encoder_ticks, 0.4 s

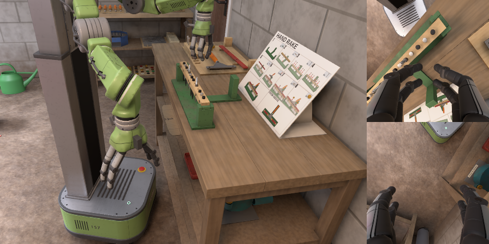R joints 55 -20 66 43 145 109 42, 308 -521 847, 0 0 -100, 67 74 0, 126, tips 18 -74 147, 18 74 147, -18 74 147, -18 -74 147. L joints -12 -32 80 60 54 -136 -51, 438 108 965, 1 -5 -100, 42 91 -4, 22, tips 18 19 147, 18 -19 147, -18 -19 146, -18 19 147. Torso joints 800. Base. Camera 516 -1111 1399, -10 84 -54, 99 14 4
2673,1826,2799,2539,3698,3289,2524,126,18,-74,147,18,74,147,-18,74,147,-18,-74,147,1911,1688,2957,2726,2660,503,1466,22,18,19,147,18,-19,147,-18,-19,146,-18,19,147,800,0,0,2048

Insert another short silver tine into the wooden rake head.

2673,1825,2799,2540,3698,3289,2524,126,18,-74,147,18,74,147,-18,74,147,-18,-74,147,2091,1725,2930,2721,2671,475,1304,22,19,20,146,18,-19,147,-18,-19,146,-18,19,147,800,0,0,2048
